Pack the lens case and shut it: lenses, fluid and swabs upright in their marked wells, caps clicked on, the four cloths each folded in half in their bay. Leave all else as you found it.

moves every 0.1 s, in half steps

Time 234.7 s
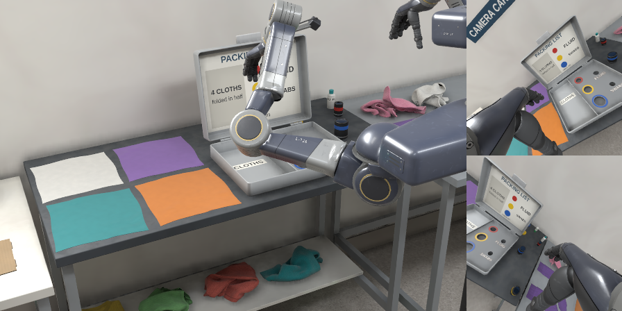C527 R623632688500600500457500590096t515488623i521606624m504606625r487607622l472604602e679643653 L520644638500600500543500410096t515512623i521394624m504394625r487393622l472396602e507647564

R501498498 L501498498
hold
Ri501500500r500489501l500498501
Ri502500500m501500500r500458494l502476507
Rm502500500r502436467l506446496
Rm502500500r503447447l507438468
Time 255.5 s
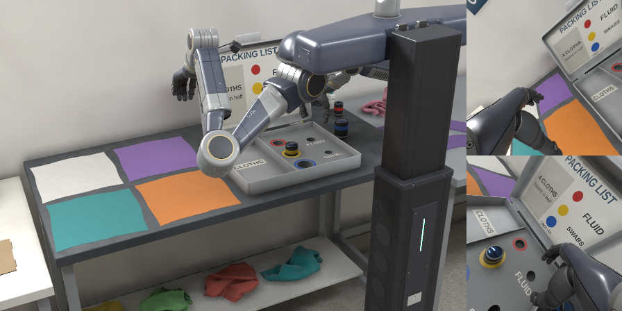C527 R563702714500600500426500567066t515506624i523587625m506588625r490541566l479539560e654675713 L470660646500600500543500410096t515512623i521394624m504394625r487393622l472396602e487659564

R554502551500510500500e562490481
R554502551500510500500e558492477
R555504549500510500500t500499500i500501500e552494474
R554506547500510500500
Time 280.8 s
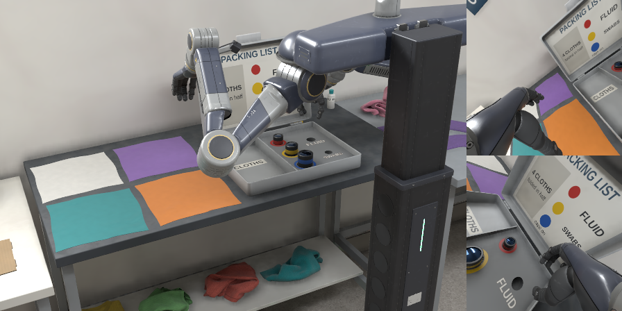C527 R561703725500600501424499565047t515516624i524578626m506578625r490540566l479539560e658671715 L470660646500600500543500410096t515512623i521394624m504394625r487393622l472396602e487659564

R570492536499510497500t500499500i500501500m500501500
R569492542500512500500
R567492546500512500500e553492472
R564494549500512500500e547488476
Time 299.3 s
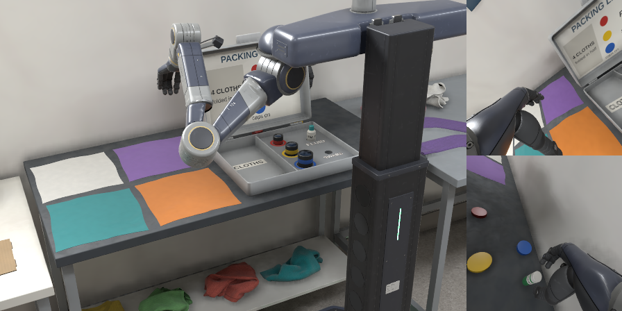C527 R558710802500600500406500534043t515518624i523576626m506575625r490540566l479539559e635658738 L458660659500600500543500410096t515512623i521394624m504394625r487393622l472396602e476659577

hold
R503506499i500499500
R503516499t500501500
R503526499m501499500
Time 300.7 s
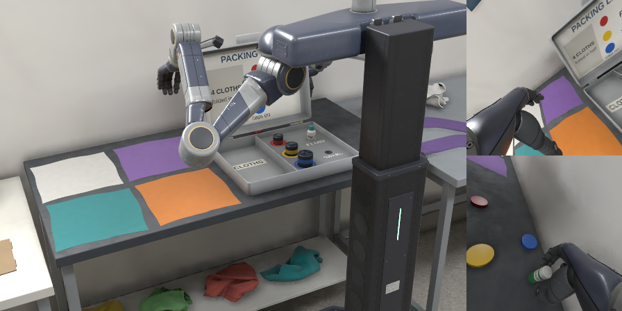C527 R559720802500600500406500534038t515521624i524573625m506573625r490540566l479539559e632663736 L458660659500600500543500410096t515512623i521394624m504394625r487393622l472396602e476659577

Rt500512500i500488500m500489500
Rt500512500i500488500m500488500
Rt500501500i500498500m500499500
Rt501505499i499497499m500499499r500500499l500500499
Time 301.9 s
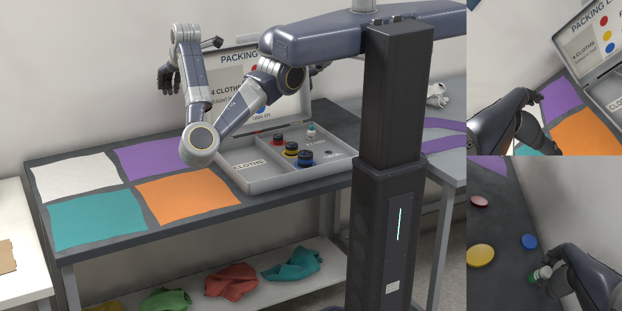C527 R559720802500600500406500534017t515531624i523563625m506562625r490540559l479541554e632663736 L458660659500600500543500410096t515512623i521394624m504394625r487393622l472396602e476659577

Rr500501498l500500498
hold
R503490499
R503474499r499501499l500501499e506484507
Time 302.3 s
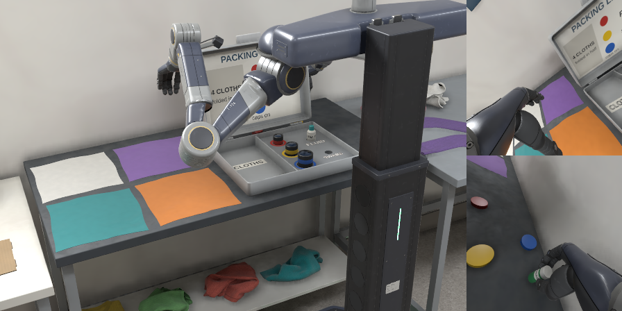C527 R559719802500600500406500534017t515531624i523563625m506562625r491541558l479541552e632663736 L458660659500600500543500410096t515512623i521394624m504394625r487393622l472396602e476659577

R506460496
R511454494
R519456486500498500500r500501499
R530462476
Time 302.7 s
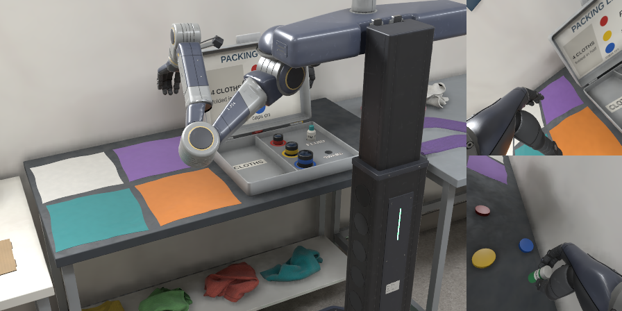C527 R561709800500600500406500533017t515531624i523563625m506562625r490542557l478542551e637659737 L458660659500600500543500410096t515512623i521394624m504394625r487393622l472396602e476659577

R541468461500498500500
R549470447500498500500e568500477
R554474438500498500500t501508498m500497499r500501499e573500470
R559478434500496500500t501510498i499494499m500496499
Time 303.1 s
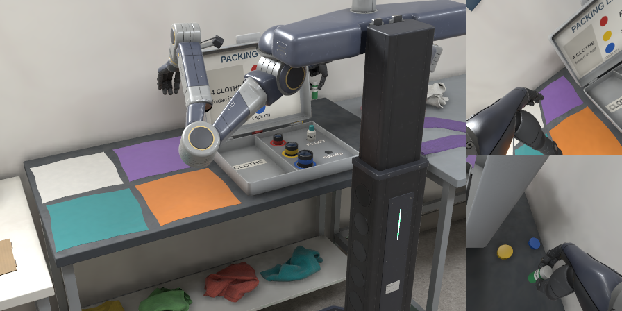C527 R572704789500600501405500532017t515531624i523563625m506562625r490543556l478542551e653659731 L458660659500600500543500410096t515512623i521394624m504394625r487393622l472396602e476659577

R555482432t501511497i499493498m500495498
R549486430498498499500
R542492431498496499500t501511497i499492498m500495498e551510456
R533494432498492499500e542506461
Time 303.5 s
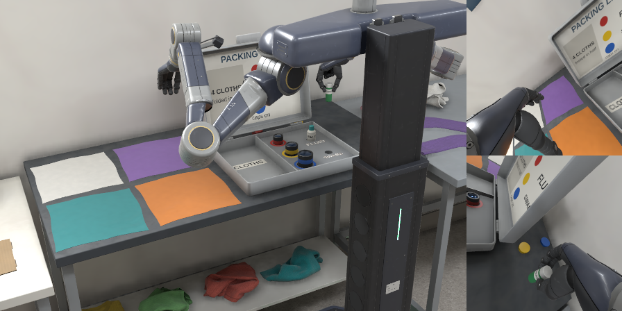C527 R583701773500600501404500529016t515531624i524563625m506561624r490543556l478542551e666663721 L458660659500600500543500410096t515512623i521394624m504394625r487393622l472396602e475659577

R525496430498490499500e535510463
R521496431498488499500e531510463
R515496428500488500500e526510463
R510496424500488500500t501510497i499494498m500496498e525510463
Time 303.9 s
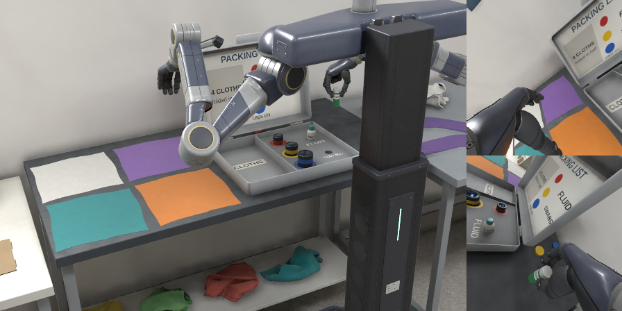C527 R587700758500600501402500521016t515531624i524562626m506561624r490543556l478542551e674665712 L458660659500600500543500410096t515512623i521394624m504394625r487393622l472396602e475659577

R508498421498488499500t501508498m500497499e521510465
R503498421498488499500t501510497m500496498e518510468
R500498422499488502500t501511497i499493498e513510469
R499498421500488500500t502512497m500495498e515508469
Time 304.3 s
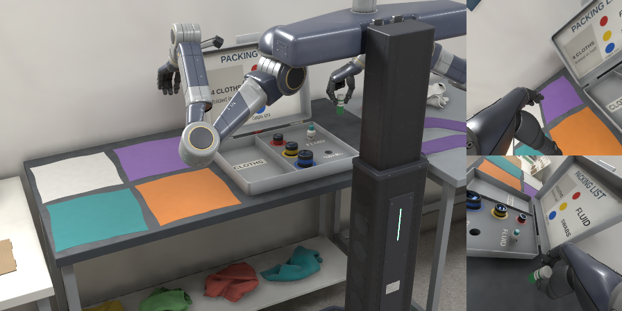C527 R587700740500600501401500512016t515531624i524562625m506561624r490543556l478542551e678667704 L458660659500600500543500410096t515512623i521394624m504394625r487393622l472396602e475659577

R496498422500488500500t501508498i499495499m500497499e510506476
R493498425498488499500
R489498428498488499500
R487500429500486500500
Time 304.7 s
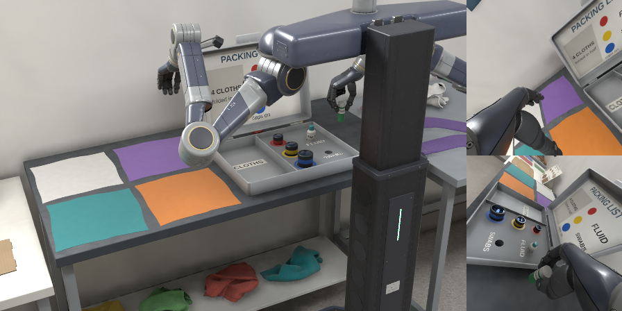C527 R585700724500600501400500502016t515531624i524563626m506561624r490543556l478542551e680669700 L458660659500600500543500410096t515512623i521394624m504394625r487393622l472396602e475659577

R484502426499486502500
R478504423499486502500
R471504425500486500500
R468506428500484500500
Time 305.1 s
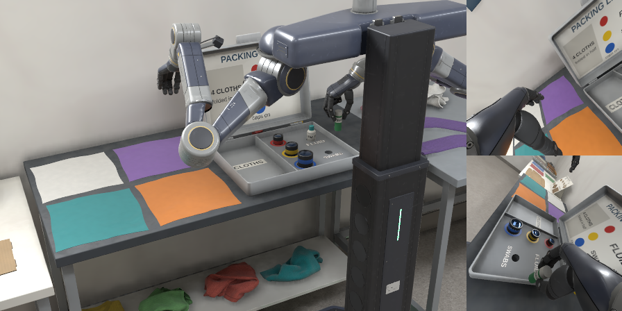C527 R579701707500600501400500491016t515531624i524563626m506561624r490543556l478542551e678672699 L458660659500600500543500410096t515512623i521394624m504394625r487393622l472396602e475659577

R468510432498484499500
R468514441498486499500
R474520454500490500500
R482532466
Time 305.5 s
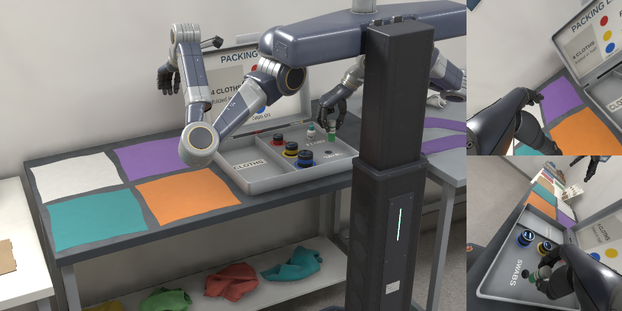C527 R572705696501600500402501482016t515531624i524563626m506561624r490543556l478542551e672676705 L458660659500600500543500410096t515512623i521394624m504394625r487393622l472396602e475659577

R488534477
R493530486
R499520493
R501508498
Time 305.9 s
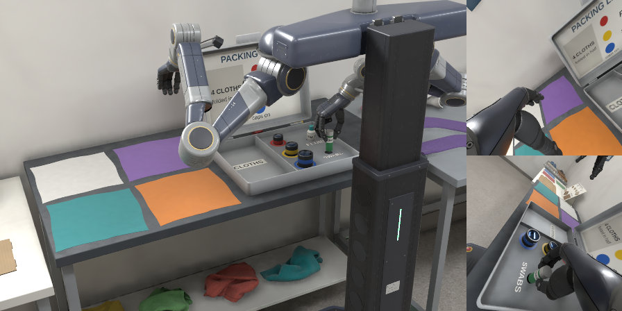C527 R571711693500600500402501482016t515531624i524563626m506561624r490543556l478542551e671678703 L458660659500600500543500410096t515512623i521394624m504394625r487393622l472396602e475659577

hold
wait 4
R502498501
hold
hold
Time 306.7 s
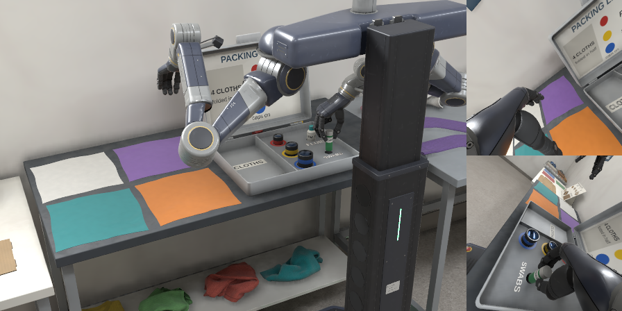C527 R571711694500600500402500482016t515531624i524563626m506561624r490543556l478542551e671678703 L458660659500600500543500410096t515512623i521394624m504394625r487393622l472396602e475659577

hold
R503500499
R503504497
R503508497
R501508498
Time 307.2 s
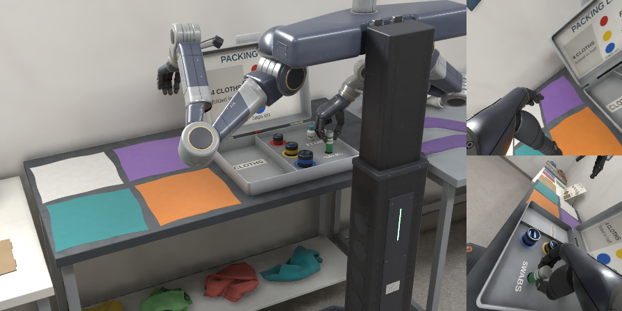C527 R571712693501600500402501482016t515531624i524563626m506561624r490543556l478542551e671678702 L458660659500600500543500410096t515512623i521394624m504394625r487393622l472396602e475659577

R501508498
R501508498
R503508499
R503510499
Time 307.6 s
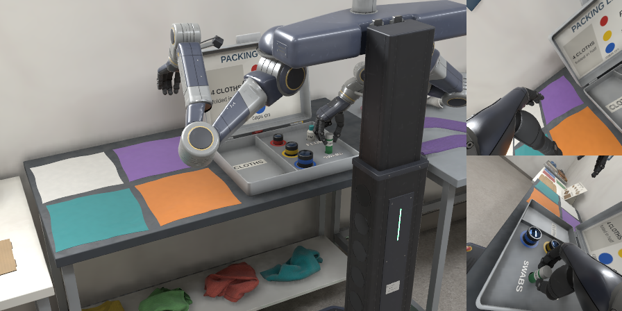C527 R571714693500600500402500482016t515531624i524563626m506561624r490543556l478542551e672678702 L458660659500600500543500410096t515512623i521394624m504394625r487393622l472396602e475659577

R503510499
R503510499
R503510499
R503510499
